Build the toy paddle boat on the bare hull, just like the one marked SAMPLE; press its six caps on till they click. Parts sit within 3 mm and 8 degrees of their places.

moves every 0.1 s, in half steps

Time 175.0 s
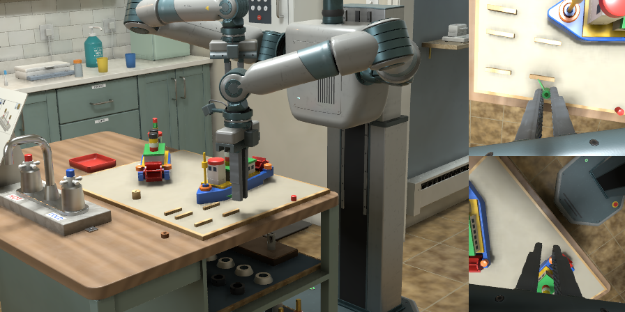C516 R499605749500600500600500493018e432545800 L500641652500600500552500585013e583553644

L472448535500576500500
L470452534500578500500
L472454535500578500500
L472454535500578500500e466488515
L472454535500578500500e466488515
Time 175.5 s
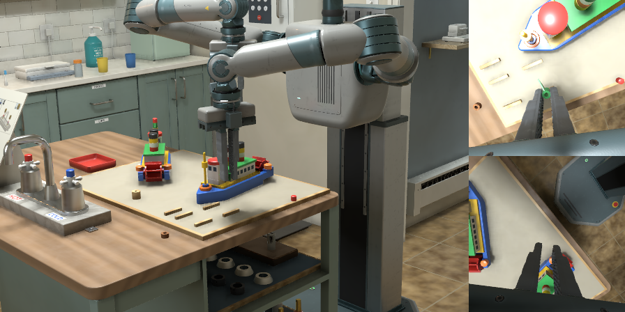C516 R499605749500600500600500493018e432545800 L494631659500600500590500543013e578550647

L470454534500578500500e466490515
L469454536500578500500e466492515
L472456535500578500500e466492515
L472456535500578500500e465492517
L472456535500578500500e465492517
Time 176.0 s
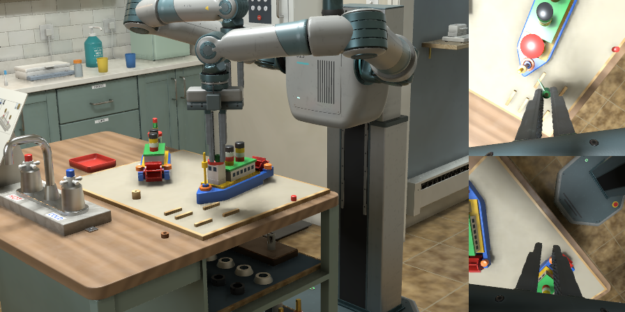C516 R499605749500600500600500493018e432545800 L488623666500600500600500492013e572547650

L472458535500578500500
L471466537500580500500
L471476537500582500500
L469488536500582500500
L472492535500580500500
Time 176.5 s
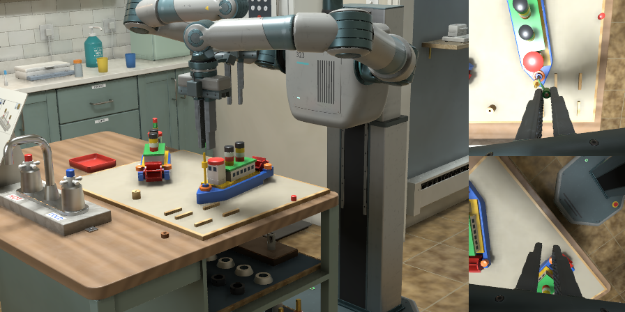C516 R499605749500600500600500493018e432545800 L481616674500600500574500433013e564547653

L475496529500568502500
L483496523500554502500e475506511
L491498514500532500500
hold
L501498504500504500500
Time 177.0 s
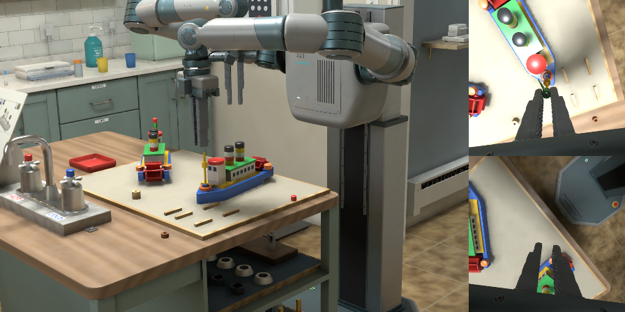C516 R499605749500600500600500493018e432545800 L478616677500600500551500414013e560548655

L502498500
L502498500
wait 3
L504498501
hold
hold
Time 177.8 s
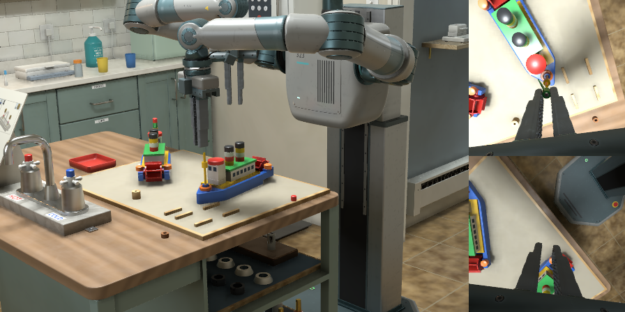C516 R499605749500600500600500493018e432545800 L478616677500600500551500414013e560548655

L502498500
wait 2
L504502501
L503506503
L505510503500498500500
L505512503
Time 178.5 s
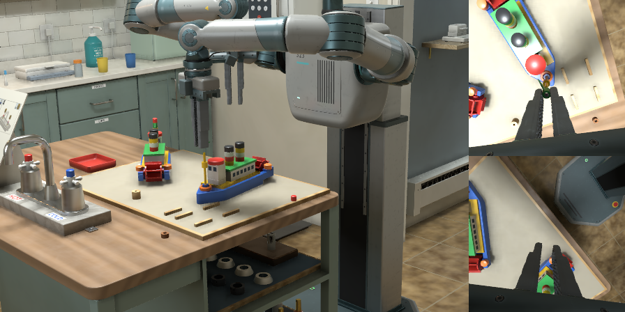C516 R499605749500600500600500493018e432545800 L478617677500600500551500414013e560548655

L505512503
L505512503500498500500
L503512503
L502512502
L502512502
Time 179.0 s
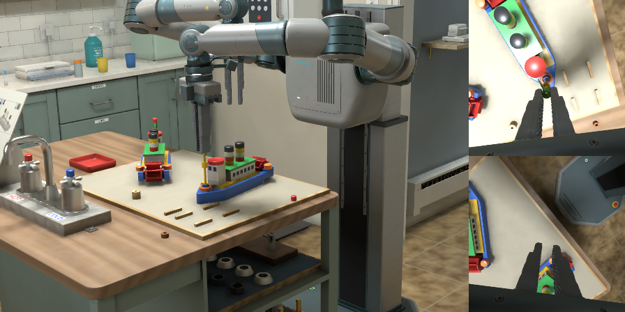C516 R499605749500600500600500493018e432545800 L479620677500600500552500415013e561550654

L502512502
L502512500
L502512500
L502514500
L502514502
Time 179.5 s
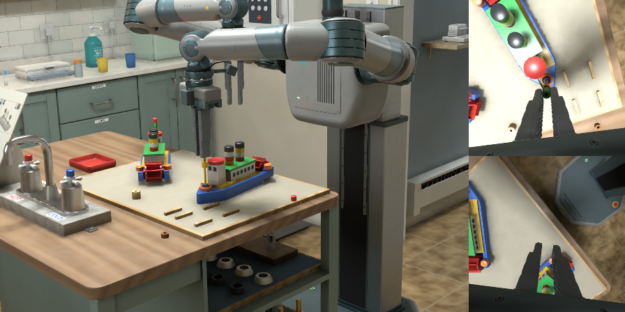C516 R499605749500600500600500493018e432545800 L479623677500600501552500415013e560552654

L502514502
L502512502
L502512500
L502510500
hold
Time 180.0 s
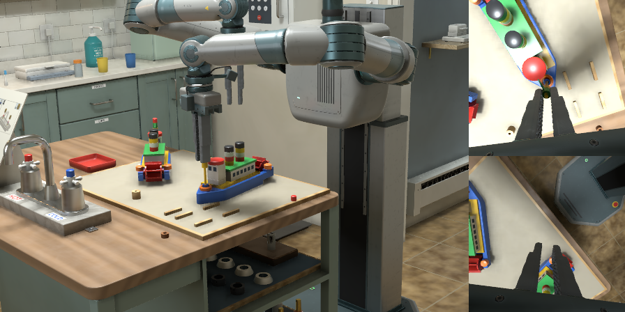C516 R499605749500600500600500493018e432545800 L479626677500600500552500415013e560553653

hold
L502502502500500500504
hold
hold
hold
L502492500
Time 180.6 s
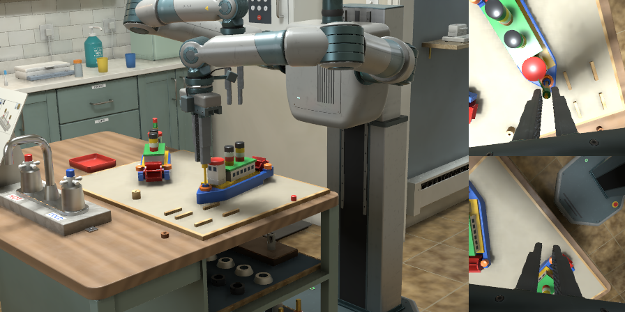C516 R499605749500600500600500493018e432545800 L478627678500600501552500415017e560554653

L502468500
L502438500
L506398501500498500500e505446515
L516378502500492500500
L551412499500470500500
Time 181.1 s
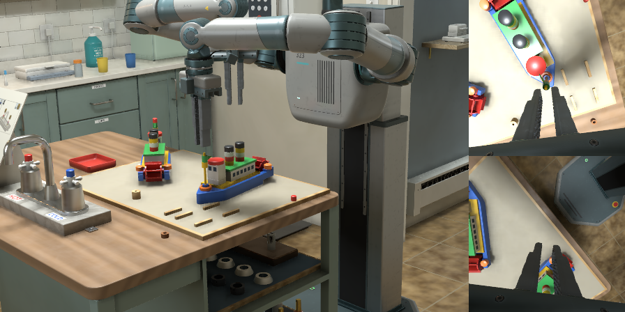C516 R499605749500600500600500493018e432545800 L479613677500600501553500415017e562546655

L589470497500446500500
L616534495500430500500
L622568495500426500500
L620586496500428498500e595524460
L615590497500428498500e592528463
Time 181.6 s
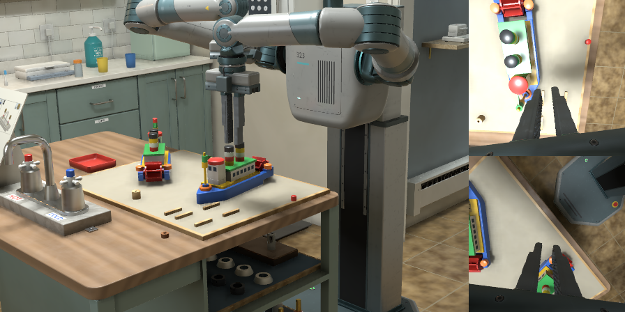C516 R499605749500600500600500493018e432545800 L500617676499600500585500447017e581545647

L615590497502428498500e593530468
L615588497502428500500
L615590497502428500500
L613586499500430500500
L597574499500440498500
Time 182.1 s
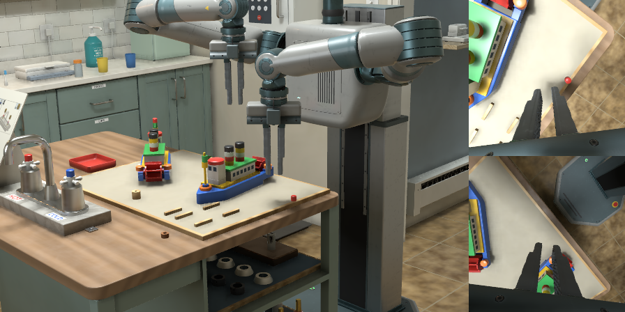C516 R499605749500600500600500493018e432545800 L525636675499600500600501498017e601552641

L574556500500454498500
L543532501500474498500
L520516502
L506502501500496500500
L502498502
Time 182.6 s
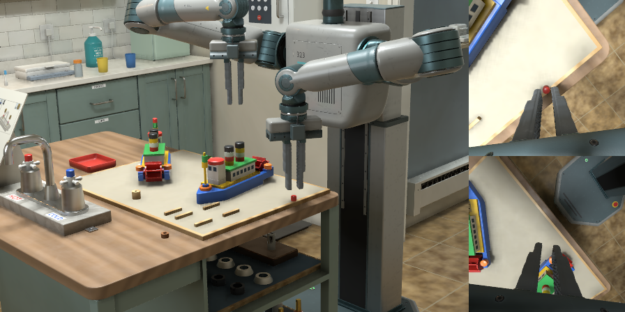C516 R499605749500600500600500493018e432545800 L534644675500600500598500518017e609557640

hold
L500498502500500500508
L500508502
L500518502
L500534502e488514497
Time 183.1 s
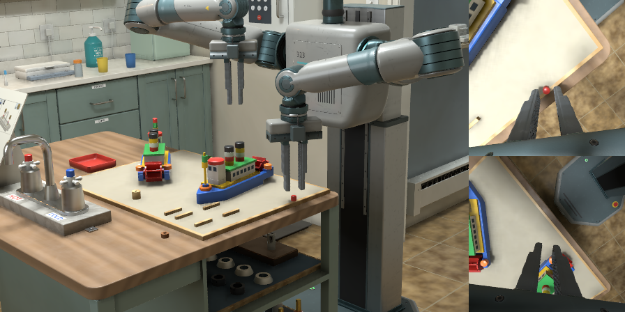C516 R499605749500600500600500493018e432545800 L534645674500600500598500519025e609558639

L500542500
L502534502
L502518502
hold
hold
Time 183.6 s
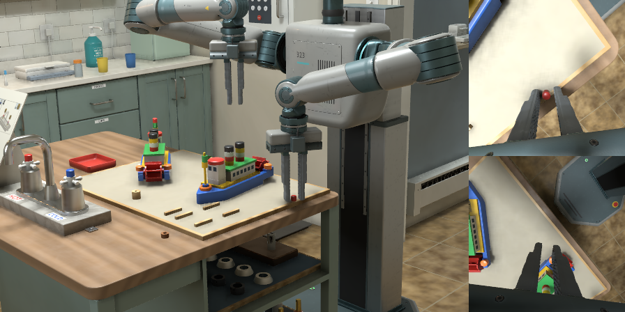C516 R499605749500600500600500493018e432545800 L534652674500600500598500519025e608560639

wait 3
L500498502
hold
hold
L500498502500500500475
hold
hold
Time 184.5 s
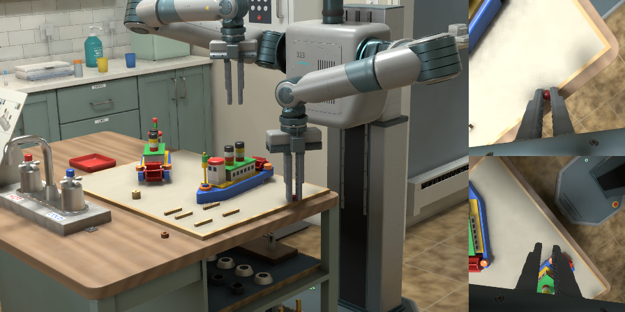C516 R499605749500600500600500493018e432545800 L534652674500600500598500519013e608560639

hold
L497486503500502500500
L489464504500506500500
L468442505498516500500
L438428504498528500500
L410424506500540500500
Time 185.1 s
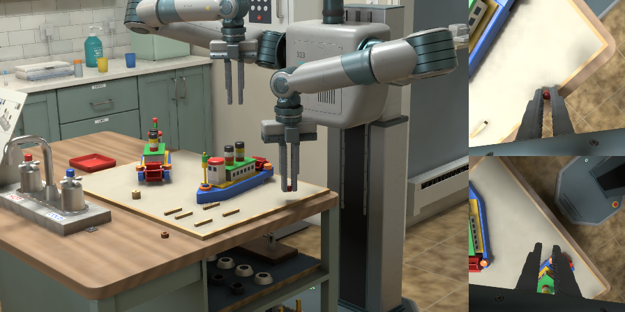C516 R499605749500600500600500493018e432545800 L530644675500600500599500511013e604556640

L394424507500548500500e407458520
L388424507500550500500
L388426507498550500500
L388426507500550502500
L388428506500550502500
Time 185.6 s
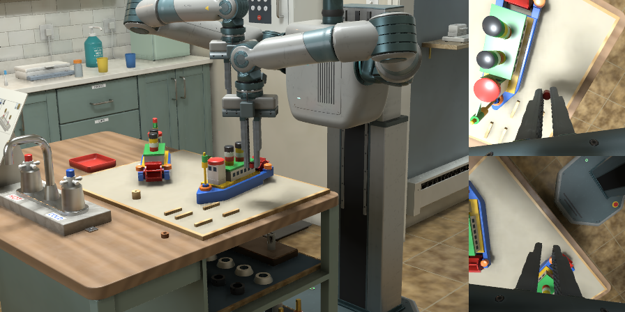C516 R499605749500600500600500493018e432545800 L506628676501600500597499476013e584548645

L388432506500552502500
L386438507500552502500
L394450507498550502500e404488544
L408468506498542502500
L436484504498530502500
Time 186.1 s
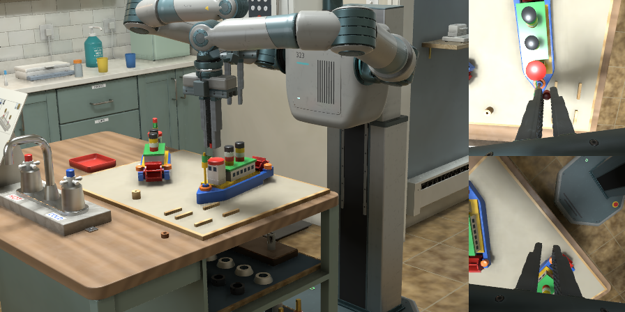C516 R498605749500600500600500493018e432545800 L483616677501600500582500442013e565545654

L467494503
hold
hold
hold
hold
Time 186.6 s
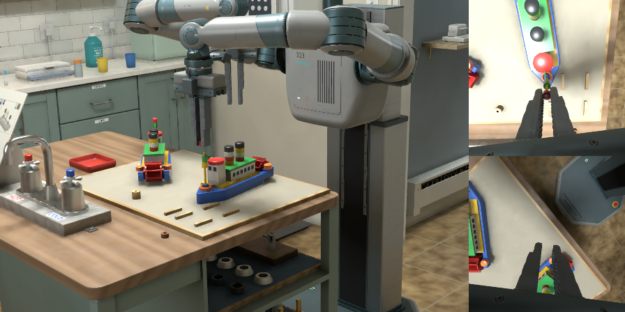C516 R499605749500600500600500493018e432545800 L478616677500600500577500437013e561546655

hold
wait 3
L504502501
L503506503
L505510503
L507510506
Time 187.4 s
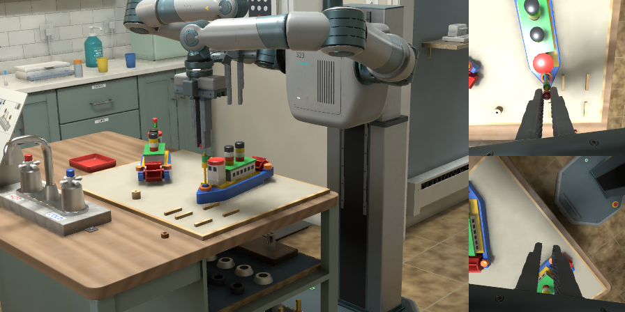C516 R499605749500600500600500493018e432545800 L479617677500600500578500437013e561546655

L507510506
L507510506
L503512503
L502512502
L502514502
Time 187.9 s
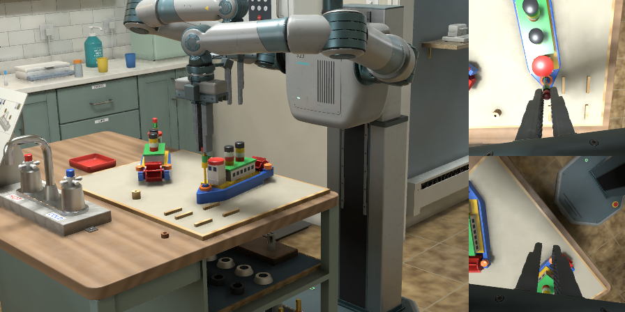C516 R499605749500600500600500493018e432545800 L479620678500600500578500437013e561548655

L502512502
L502514500
L502512500
L502514500
L502514502
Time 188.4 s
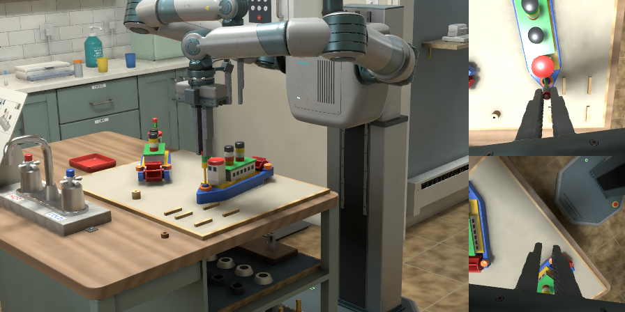C516 R499605749500600500600500493018e432545800 L479622678500600500578500437013e561549654

L502518500
L502522500
L502526500
L504528501
hold
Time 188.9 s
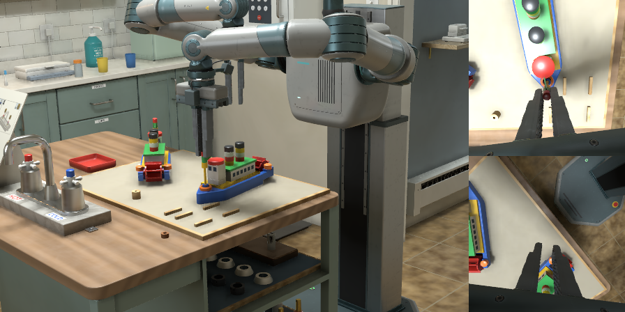C516 R499605749500600500600500493018e432545800 L479623678499600499578500437013e561550654

L502500498
hold
hold
hold
hold
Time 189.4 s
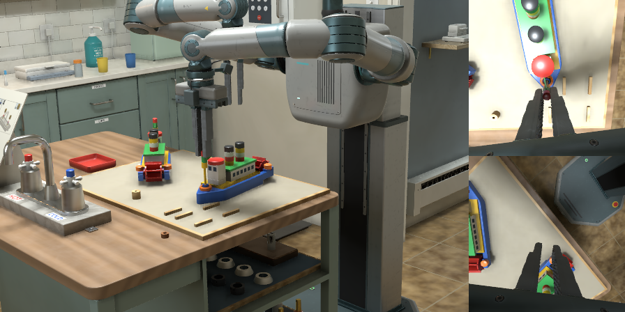C516 R498605749500600500600500493018e432545800 L479623678500600500578500437013e561550654

hold
hold
L502500500500500500509
hold
hold
hold
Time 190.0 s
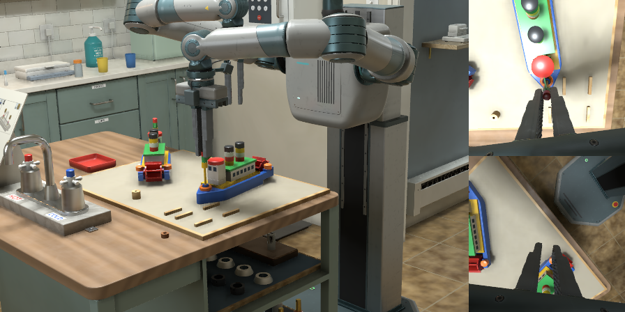C516 R499605749500600500600500493018e432545800 L479623678500600500578500437013e561550654

hold
L502500500500500500510
L502500500500500500504
hold
hold
L502492502
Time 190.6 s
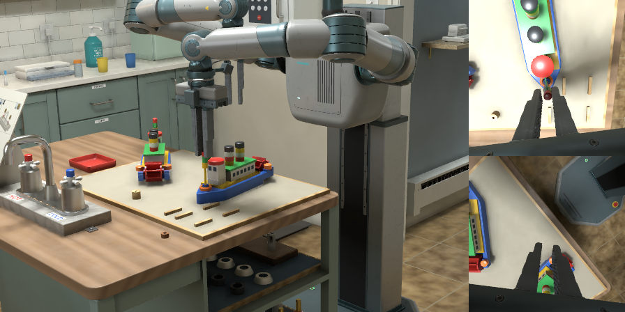C516 R499605749500600500600500493018e432545800 L479623678500600500578500437018e561550654

L502478502
L502460502
L502442502
L503438503
L504448501
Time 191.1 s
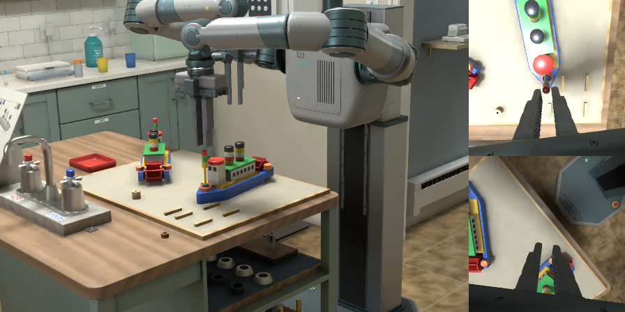C516 R499605749500600500600500493018e432545800 L479615678500600500578500437017e562546655

L502464500
hold
hold
L502498502
hold
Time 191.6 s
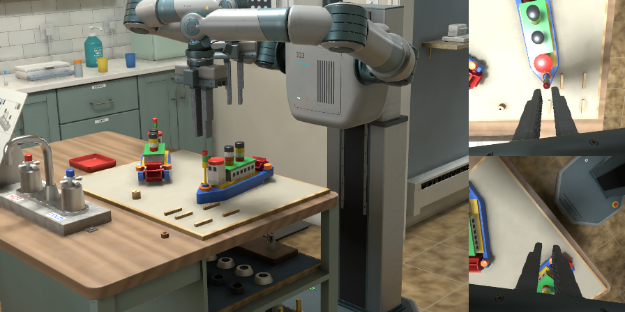C516 R499605749500600500600500493018e432545800 L479611678500600500578500437017e562544656

hold
hold
hold
L505520503500500500509
L509538506
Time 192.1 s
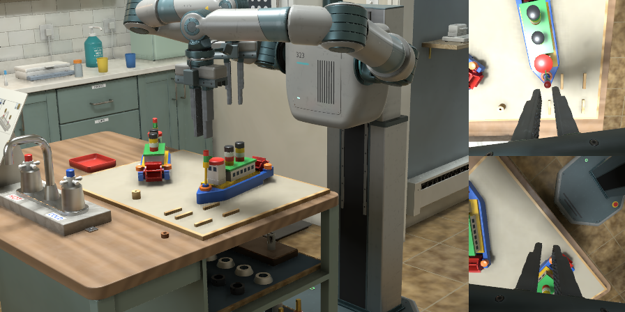C516 R499605749500600500600500493018e432545800 L479611678500600500578500437020e562544656

L509550506
L507544504e497520493
L504538501
L502532500
L502524502
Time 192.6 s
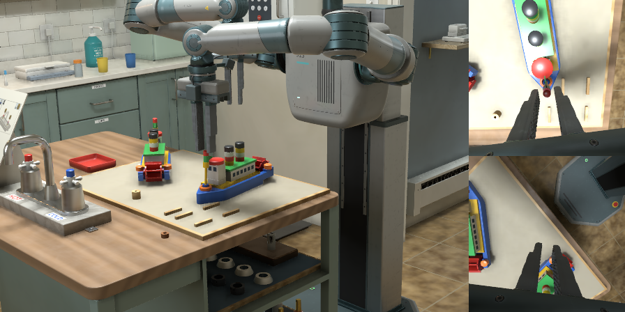C516 R499605749500600500600500493018e432545800 L480621678500600500578500437026e562548654

hold
hold
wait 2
L502498500500500500497
hold
hold
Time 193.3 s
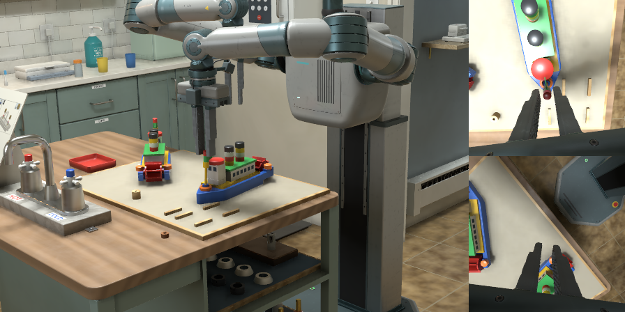C516 R499605749500600500600500493018e432545800 L480622678500600500578500437023e562549654

L502498500500500500497
hold
L502498502500500500497
hold
L502498502500500500497
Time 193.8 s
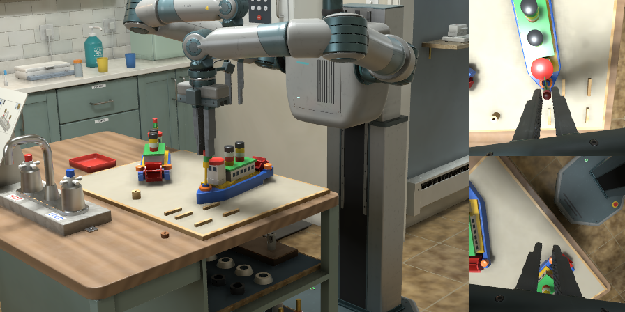C516 R499605749500600500600500493018e432545800 L480622678500600500578500437017e562549654

hold
L502498500500500500497
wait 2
L502498502500500500496
L500498500500500500509
L498496500
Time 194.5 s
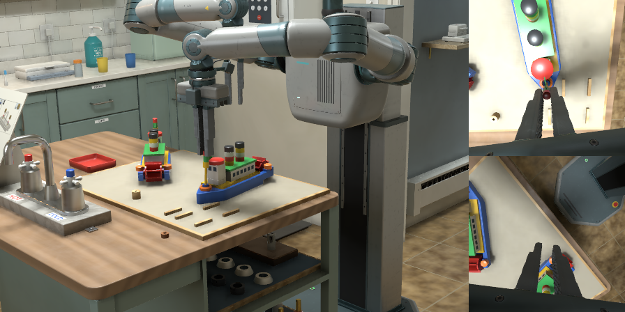C516 R499605749500600500600500493018e432545800 L480622678500600500578500437013e562549654

L497496497
L496496499
L498498500
hold
hold
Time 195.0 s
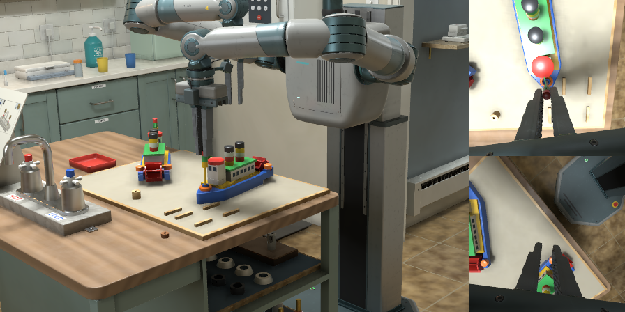C516 R499605749500600500600500493018e432545800 L479622678501600500578500437014e561549654

L502498500500500502510
L502498500500500502503
hold
L502498502
L502496502
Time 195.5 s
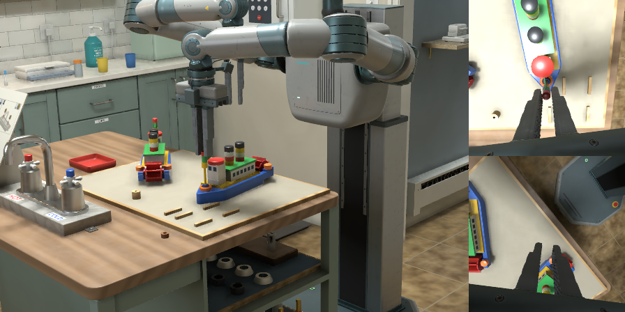C516 R499605749500600500600500493018e432545800 L479622678500600500577500437017e561550654

L502484502
L502468502
L502448500
L502438500
L502442500
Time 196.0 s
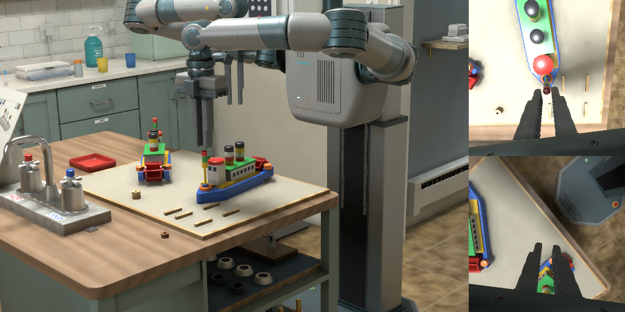C516 R499605749500600500600500493018e432545800 L479615678500600500578500437017e562546655

L502456502
L502474502
hold
hold
hold
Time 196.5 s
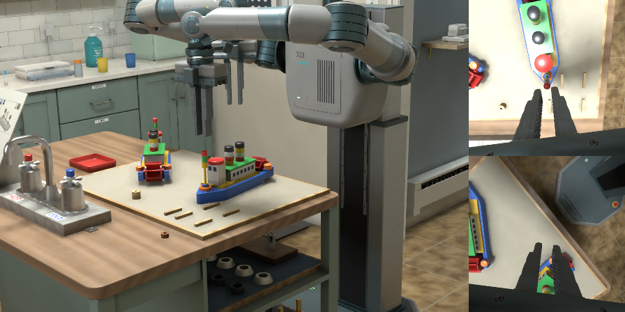C516 R499605749500600500600500493018e432545800 L479610678500600500577500437017e562544656

L517480498500500500540
L532456493500500500540e525476497
L554424486500500500532
L569404483
L567406484
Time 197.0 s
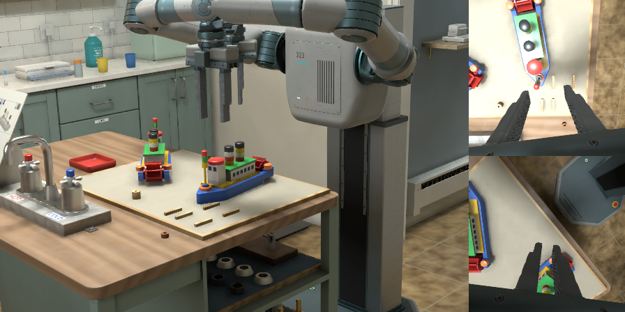C516 R499605749500600500600500493018e432545800 L488597675500600500578500437060e569538654

L556422488
L532454493
L515478497
hold
hold
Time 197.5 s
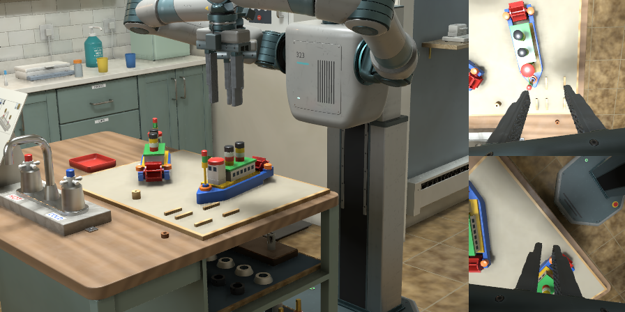C516 R498605749500600500600500493018e432545800 L493590674500600500577500437060e576534654

hold
hold
hold
hold
hold
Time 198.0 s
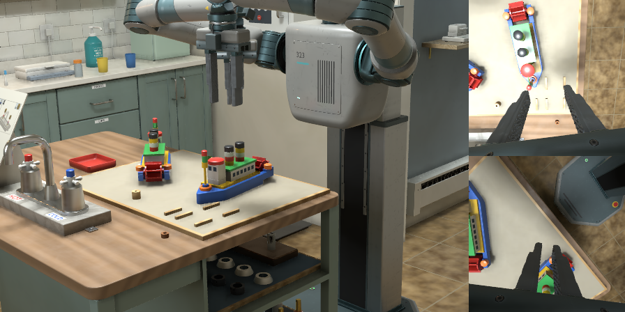C516 R499605749500600500600500493018e432545800 L493590674500600500577500437060e575534654

hold
hold
hold
hold
hold
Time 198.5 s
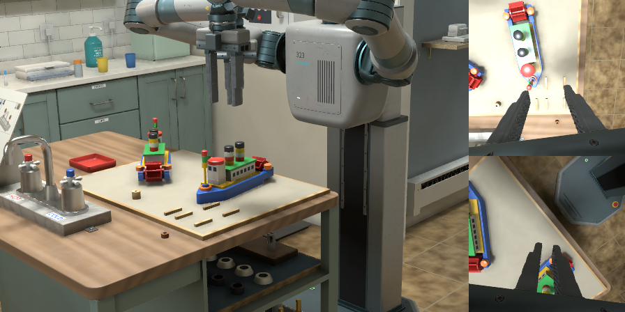C516 R499605749500600500600500493018e432545800 L493590674500600500577500437060e575534654

done
